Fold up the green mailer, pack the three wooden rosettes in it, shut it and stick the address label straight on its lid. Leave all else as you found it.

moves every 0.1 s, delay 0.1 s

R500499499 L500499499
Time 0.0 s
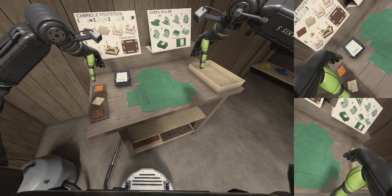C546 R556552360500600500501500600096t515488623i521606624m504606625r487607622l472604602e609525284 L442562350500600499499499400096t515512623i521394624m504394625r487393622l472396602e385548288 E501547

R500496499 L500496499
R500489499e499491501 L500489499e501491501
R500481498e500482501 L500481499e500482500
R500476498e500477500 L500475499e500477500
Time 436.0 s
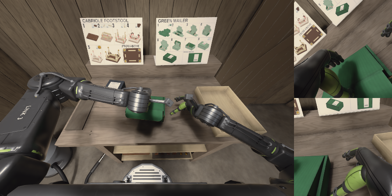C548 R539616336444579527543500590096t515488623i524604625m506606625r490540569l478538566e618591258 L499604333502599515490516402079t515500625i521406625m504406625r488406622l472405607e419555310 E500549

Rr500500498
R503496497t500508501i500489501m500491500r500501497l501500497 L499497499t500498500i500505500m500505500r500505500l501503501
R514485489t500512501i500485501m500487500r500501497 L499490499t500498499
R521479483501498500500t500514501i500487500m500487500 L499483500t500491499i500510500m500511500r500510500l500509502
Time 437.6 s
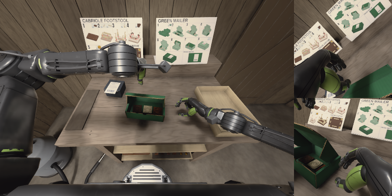C548 R542610326440578519481462591030t515524624i524568625m506569625r490540566l479539559e630566245 L492568340504595530488531405033t515477624i521429625m504429625r488428622l472426610e410536306 E500549

R496499496507489497500t500500501r499500500 L497490492508500499500
R497499497504492498500t500499501m500501501r500500501l500500501 L499497497
R497500497503493499500 L499500499500500500500
R498499497504494499500
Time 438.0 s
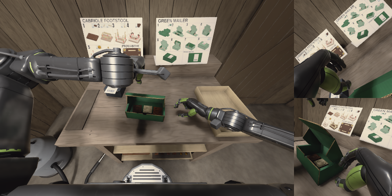C548 R541610325440578517467456584030t515524625i524569625m506569625r490540567l479539560e631562247 L491565338504593537489537408034t515478624i521429625m504429625r488428622l472426610e410536305 E500549

R498499497504494499500
R497499497503495499500r500500499
R498499498503496498500
R498500498502496498500
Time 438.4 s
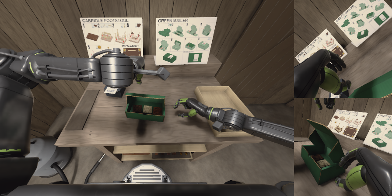C548 R541610324440578517460452578030t515525625i524569625m506569626r490540566l479539560e631558249 L491566338504593537489537408034t515478624i521429625m504429625r488428622l472426610e410536305 E500549

R498499498502495499500
R498499498502495499500
R497500497503496499500
R497500496503495499500e499493507 Le499500500
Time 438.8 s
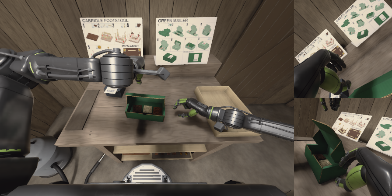C548 R540610323440578516454450574030t515525625i524569625m506569626r490540566l479539560e631555252 L491566338504593537489537408034t515478624i521429625m504429625r488428622l472426610e410536305 E500549

R497499496505491498500e498490511
R496498496509486497500
R495501494509484496500 L499499499
R495500494509484496500e497499510 Le501499500
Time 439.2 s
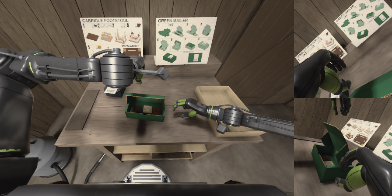C548 R539610322440579514440445558030t515525625i524569625m506569626r490540566l479539560e630551257 L491566338504593537489537408034t515478624i521429625m504429625r488428622l472426610e410536305 E500549

R495500494509485496500e497503507
R496500494509485496500e497501510
R496499494509484497500
R495499494509484497500
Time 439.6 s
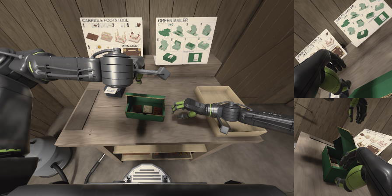C548 R537611319442580511426442534030t515525625i524569625m506569626r490540566l479539560e628551260 L491565338504593537489537408034t515478624i521429625m504429625r488428622l472426610e410535305 E500549

R495500495509485496500e496501512 Le500499500
R495500496508486497500e496502510
R497499496505492498500
hold
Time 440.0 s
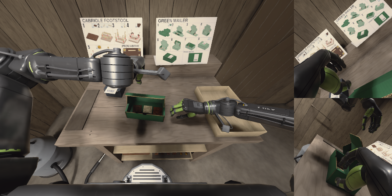C548 R536611318443582509419443513030t515525625i524569625m506569626r490540566l479539560e627551264 L491566338504593537489537408034t515478624i521429625m504429625r488428622l472426610e410535305 E500549

R499499499500500500500
hold
hold
hold
hold
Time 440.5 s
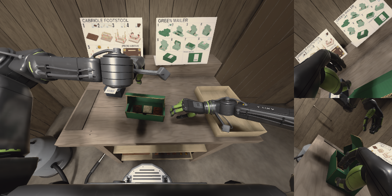C548 R536611318443582509419442513030t515525625i524569625m506569626r490540566l479539560e627551264 L491565338504593537489537408034t515478624i521429625m504429625r488428622l472426610e410535305 E500549

hold
R498498498 L499499498
hold
R499499499
hold
Lt500499500i500501500m500501500r500501500l501501500
L503501489504500499500t500496500i500502500r500502500l501502500
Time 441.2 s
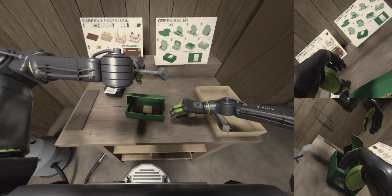C548 R536611318443582509419442513030t515525625i524569625m506569626r490540566l479539560e627551264 L491565338504593537489537408034t515478624i521429625m504429625r488428622l472427610e410535305 E500549

L510505474511501499500t501489498i500505499m500503499
L514508465515501498500t500495499i500503500m500501500
L516509462516501498500t499502500i500499500e537491512
L514514468513501498500e543481507
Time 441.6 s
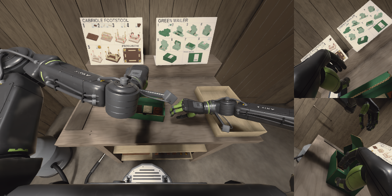C548 R536611318443582509419442513030t515525625i524569625m506569626r490540566l479539560e627551264 L497568326507584555489555417025t515472623i521432625m504430625r488430622l473428610e421534309 E500549

L512520479509500499500e541486506
L509523489506500499500e534497505
L507523494504500499500e531496502
L505521502503500500500e523494500
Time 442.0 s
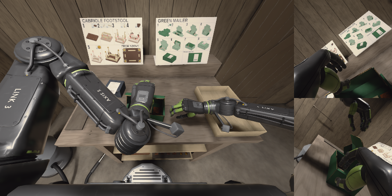C548 R536611318443582509419442513030t515525625i524569625m506569626r490540566l479539560e627551264 L502578320509577563490564424030t515475624i521430625m504430625r488430622l473428610e437530311 E500549

L503517510502500500500e510499500
L502514515502500500500
L501513516502500500500
L500510512
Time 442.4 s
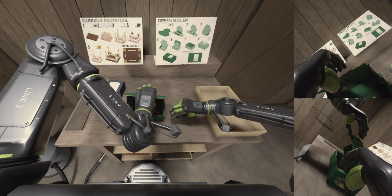C548 R536611318443582509419442513030t515525625i524569625m506569626r490540566l479539560e627551264 L503585326509575566489567426030t515475624i521430625m504430625r488430622l473428610e439531312 E500549

hold
hold
L499499498m500501500r500501500
Lt500496500i500504500m500505500r500505500l500504500
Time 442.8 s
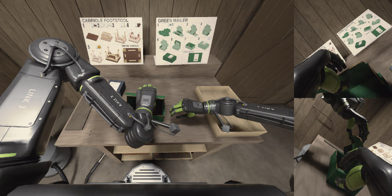C548 R536611318443582509419442513030t515525625i524569625m506569626r490540566l479539560e627551264 L503586328509574566489567426030t515475624i521430625m504431625r488430622l473428610e439532312 E500549

hold
Li500504500m500505500r500505500l500504500
Lt500497500i500504500m500505500r500505500l500505500
Lt500497500i500504500m500505500r500505500l500505500
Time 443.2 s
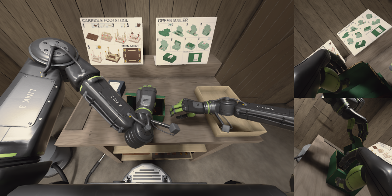C548 R536611318443582509419442513030t515525625i524569625m506569626r490540566l479539560e627551264 L503586328509575566489567426020t515471624i521435625m504437625r488437622l473433610e439532312 E500549

Lt500497500i500504500m500505500r500505500l500506500
Lt500497500i500504500m500505500r500505500l500506500
Lt500497500i500504500m500505500r500505500l500506500
Lt500496500i500505500m500505500r500505500l500506500
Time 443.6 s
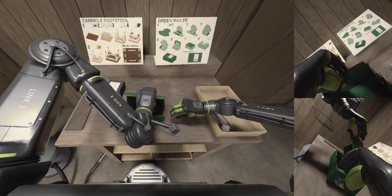C548 R536611318443582509419442513030t515525625i524569625m506569626r490540566l479539560e627551264 L503586328509574566489567426011t515467624i521440625m504443625r488443622l472441610e439532312 E500549

Lt500496500i500505500m500505500r500505500l500506500
Lt500496500i500505500m500505500r500504500
Lt500496500i500505500
Lt500499500i500503500m500501499r500504500l500503499
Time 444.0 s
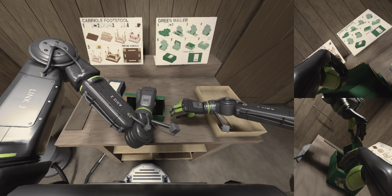C548 R536611318443582509419442513030t515525625i524569625m506569626r490540566l479539560e627551264 L503586328509574566489567426002t515464624i521446626m504448626r488448622l472447610e439532312 E500549

Lt502483494i500508497m500505497
Lt504468484i499515492m501509495r500505498l500502500
Lt506459476i498520489m501512493r501507496
Li498519489r501508496
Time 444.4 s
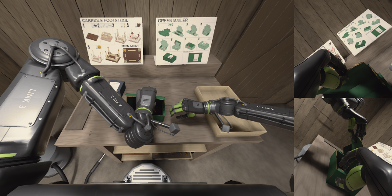C548 R536611318443582509419442513030t515525625i524569625m506569626r490540566l479539560e627551264 L503586328509574566489567426000t515461624i521449624m505449625r487449622l472449609e439532312 E500549

Li498520489m500513493l500502500
hold
hold
hold
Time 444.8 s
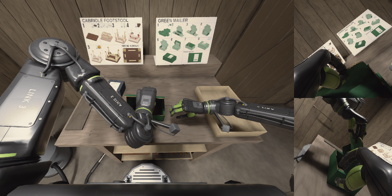C548 R536611318443582509419442513030t515525625i524569625m506569626r490540566l479539560e627551264 L503586328509574566489567426000t516461623i520449624m508449625r487450622l472451609e439532312 E500549

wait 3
L499497502
L500493506498500499500
L500491509496500500500m498513493r502508496
L500491509496499500500
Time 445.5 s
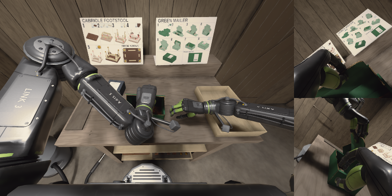C548 R536611318443582509419442513030t515525625i524569625m506569626r490540566l479539560e627551264 L504584330508576564489565424000t516461623i520449624m506449625r487451621l472451609e436530311 E500549

R493501504500500498500 L500491509497499499500e492491497
R484504511499501496500 L501491509497500499500m503509495
R478505515499501495500 L501490509497500500500
R477506516499501494500 L500491509497500500500
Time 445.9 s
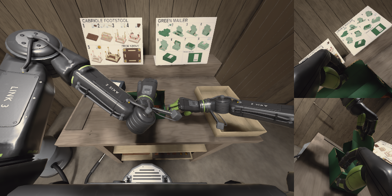C548 R530613322447584508417447514030t515525625i524569625m506569626r490540566l479539560e623551272 L504581335508580560489561421000t516460623i520448625m505450625r487453620l472451609e432527310 E500549

R480507513500501496500 L499493506498500500500m500511494r502505498
R485508508 L499495501499500499500
R491510503
R497511501 L500499498
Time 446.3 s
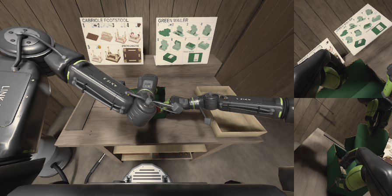C548 R524617326450586508415450515030t515524625i524569625m506569626r490540566l479539560e619552279 L505580336508581558489559420000t516460623i520448625m503450624r488453621l472451609e431526309 E500549

R499511499 Lt504462477i499522488m502510495r501504498
R499512499
R499511499
Ri500497501
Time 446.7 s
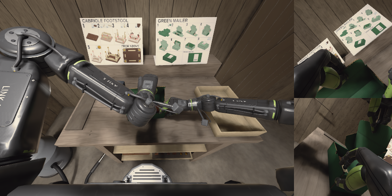C548 R524620327449585509416448515032t515524625i524573625m506569626r490540566l479539560e618555280 L505580336507581558489559420000t516460623i520448625m504450625r488453621l472451609e430526310 E500549

Ri500495501
Ri500494501
Ri499494500
R498504498i499493500
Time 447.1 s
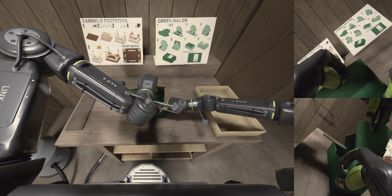C548 R524620327448585509416447515032t515524625i524572626m506569626r490540566l479539560e618555280 L504580337508581558489559420000t516460623i520448625m504450625r488453621l472451609e430526310 E500549

R499496498500500499500
R499489499500500500500i500492499
R501485500
R502487504501496499500i500499500 Lt503463478r500504498
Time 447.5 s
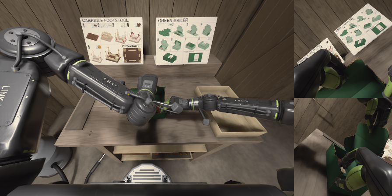C548 R525616327448585509416447515029t515523625i524565625m506569626r490540566l479539560e620553278 L505580336508581558489559420000t516460623i520447625m504450625r488453621l472451609e431526309 E500549

R501493511500490498500i500503500
R500498516500486498500i500504500
R499499517500485498500
R499502513500489498500
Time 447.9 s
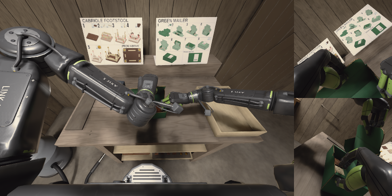C548 R525615333449586499414449499030t515524625i524569625m506569626r490540566l479539560e613551287 L505580336508581558489559420000t516460623i520447625m504450625r487453620l472451609e431526309 E500549

R499505507500495499500
R499508502r500501501
R499510500
R499512499
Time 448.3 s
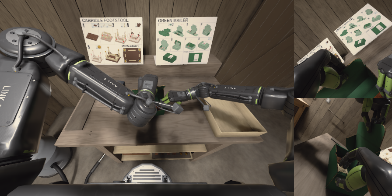C548 R525618335450586497414449495030t515524625i524569625m506570626r490540566l479539560e610553290 L505580336508581558489559420000t516460623i520447625m504451624r488455620l472451609e431526309 E500549

R499512499
R499511499
Rm500500499r500500499
Lt502463478i499524487r501501500
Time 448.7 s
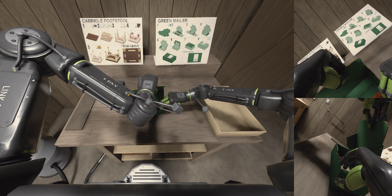C548 R525620336448585497415448495031t515524625i524572625m506569625r490541566l479539560e610555291 L505580337507581559489559420000t516460623i520447625m504451624r488455620l472451609e430526310 E500549

Ri499496500
Ri499495500
R497509499 L499501500
Ri499494500 L498504501
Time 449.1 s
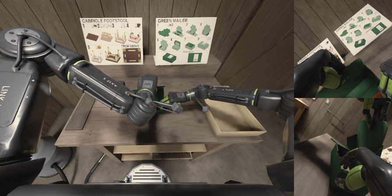C548 R525620336448585497415447495031t515524625i524572625m506569625r490541566l479539560e610555291 L505580337507581558489559420000t516460623i520447625m504451624r488454620l472451609e430526310 E500549

Rm500500501 L498506502
Ri500493500 L498506502t501464480i499523488
L498504501t500482492i500512495m501505498r500501500
Ri500492499 Lt500501500i500499500m500499500r500499500
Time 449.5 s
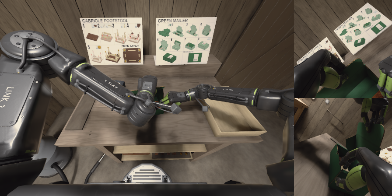C548 R525619336447585497415447495031t515524625i524572626m506569626r490541566l479539560e610555291 L504582338508581558489559420000t516460623i521446625m504450625r488454621l472451609e430528310 E500549

Lt500502500i499498500m500498500r500497500l500497500
Ri499492499 Lt500504500i499496500m499496500r500495500l500495500
Ri499492499 Lt499511500i500489499m500483501r500486501l499485501
Ri499491499 Lt499518500i501483500m500479500r500481501l499481501
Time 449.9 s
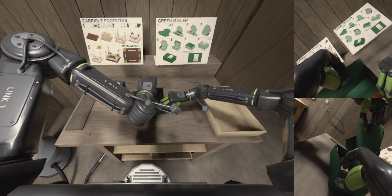C548 R525619336447585497415447495031t515524625i524571626m506569626r490541566l479539560e610555291 L504583338508581558489559420008t516466623i520441625m504444625r488447621l472445610e430528310 E500549

Lt499513501i501487500m500485500r500486500l500483500
Lt499506501m500494500r499489500l501491499
Ri500490498 Li500499500r499494500l501495499
hold
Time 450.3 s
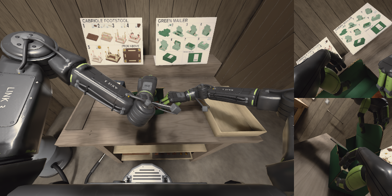C548 R525619336447585497415447495031t515524625i524571626m506569626r490541566l479539560e610555291 L504583338508581558489559420035t515478624i521428625m504429625r488430621l472428609e430528310 E500549

Lr500498500
Ri499490498
hold
hold
hold
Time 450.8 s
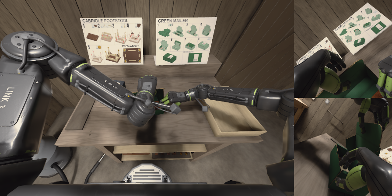C548 R525619336447585497415447495030t515524625i524570625m506569626r490541566l479539560e610555291 L504583338508581558489559420035t515478625i521428625m504429625r488428621l472427609e430528310 E500549

Ri498490498
R499506497 L500497497
R500501497500500499500i498489498 L500494493
R501496498 L501491490e505491498
R501491498 L501490489e505491498
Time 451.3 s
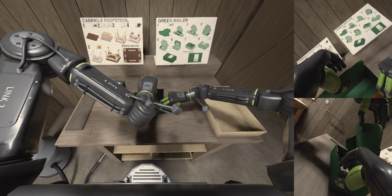C548 R526619335447585497415447495028t515524625i523564625m506569626r490541566l479539560e611554290 L505581335508581558489559420035t515478625i521428625m504429625r488428621l472427609e432526309 E500549

R500488498i500496499 L501491491
R499487498i501506502
R499491498i501509502
R499495499
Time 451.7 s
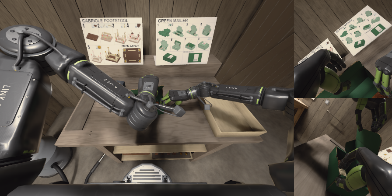C548 R526615335448585497415448495028t515525625i523565625m506569626r490541566l479539560e611552289 L505579333508581558489559420035t515478625i521428625m504429625r488428621l472427609e432525309 E500549

hold
hold
R499499499
hold
hold
L499499498
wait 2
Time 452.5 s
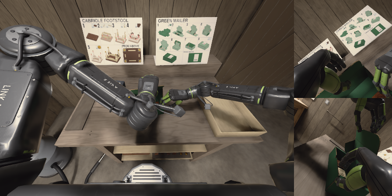C548 R526614335448585497415448495030t515525625i523569626m506569626r490541566l479539560e612551289 L505579333508581558489559420035t515478625i521428625m504429625r488428621l472427609e432525309 E500549

R499500500500499500500
R496503506500495499500
R494506513500491498500 L499499499
R494505515500493498500
R495503513
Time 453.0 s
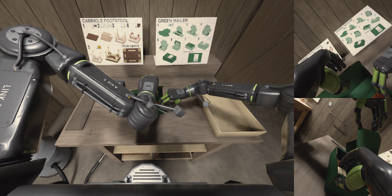C548 R524616339450586492415449488030t515525625i523569626m506569626r490541566l479539560e605553295 L505579333508581558489559420035t515478625i521428625m504429625r488428621l472427609e432525309 E500549

R497503507r500499500
R499505502
R500506499
R500507499
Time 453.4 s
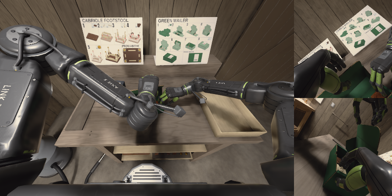C548 R524619342450586492415450487030t515525625i523569626m506569626r490540566l479539560e603555297 L506579333508581558489559420035t515478625i521428625m504429625r488428621l472427609e433525309 E500549

R500508500
R499508500r500501500
R499506499
Ri501500500
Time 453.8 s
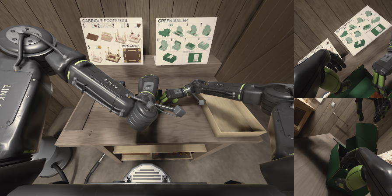C548 R524622342450586492415449487030t515525625i523569626m507570626r490540566l479539560e602557297 L505579333508581558489559420035t515478625i521428625m504429625r488428621l472427609e433525309 E500549

Rm499499499r500500501
hold
Rt500506500i501494500m500494500 L499498498t500499500r500502500l500502500
Ri500494500m500496501 L500495495t501493499i500502500m500502500
Rt500506499i500493499m500495500 L501493492t500498500
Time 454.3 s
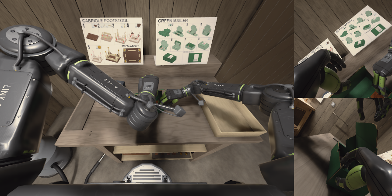C548 R524622342450586493415449487024t515529625i524567626m507568626r490540566l479539560e603557297 L506578332508581558489559420032t515476624i521429625m504429625r488430621l472428609e433525309 E500549

R500500499t500505499i500492499m499494499 L501492491t500493499i500503500
Rt500501500 L501491491t500502500i500501500
R499500500t500499500i500494500m499494500 L501490491t500502500
Ri500494500 L500491491
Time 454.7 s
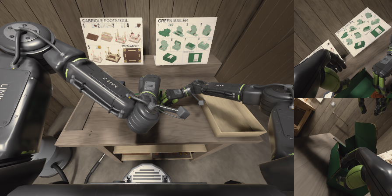C548 R524622342450586493415450487019t515529625i524562626m507564626r491540566l479539560e602557297 L507575329508581558489559420029t515474624i521431625m504431625r488430621l472428609e434523309 E500549

Ri500493500m500494500 L500494494
Ri500492499m500493499
Ri500491499m499498499
Rt501509498i499494498m499495498r499501500l500500499
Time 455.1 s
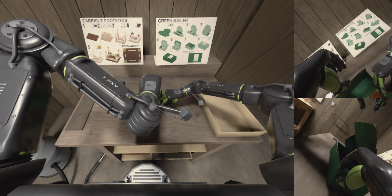C548 R524622342450586493415450487016t515528625i524556627m507562626r491539565l479539560e602557297 L507573328508581558489559420030t515475624i521431625m504431625r488430621l472428609e435522309 E500549

R498501494500503499500t501510498m499495498r499501499l500500498 L498501497500498500500
R497501488500506499500t501510498m499494498r500501498l500500497 L497502494500496500500
R496500484499507500500t501510497i499495498m499494498e512495490 L497502492501496500500
R496500483499507500500t501510497i499493497r500501499 L496502491501496500500e511500500
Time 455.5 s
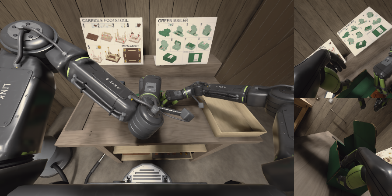C548 R523622339450587497414450494010t514532624i523555626m507559625r490540563l478539557e606555294 L506574326505580559492559420030t515475624i521431625m504431625r488430621l472428609e438523309 E500549

R496500484500507500500t502511497i499492497l501501499 L495503492500495500500e512497499
R495500484500508500500t502512496m499495498r500501499 L496503493501495500500e513496499
R495500484499508500500t503513496l500501499 L496503493501495500500e513496499
R496500486499507500500t503515496i498492498m499494498l500500499 L496503493500496500500e512496498
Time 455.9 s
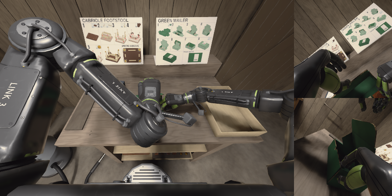C548 R522622333450587503413450504009t514533624i524554625m506558625r490541562l479540556e612554289 L504575323501580560498560420030t515475624i521431625m504431625r488430621l472428609e443521309 E500549

R497500491 L498501495500498500500
Rt504517495i498491497m500493498r499500499
Rt504518494i498490496m500493497l500500499
Rt504519493i498490495
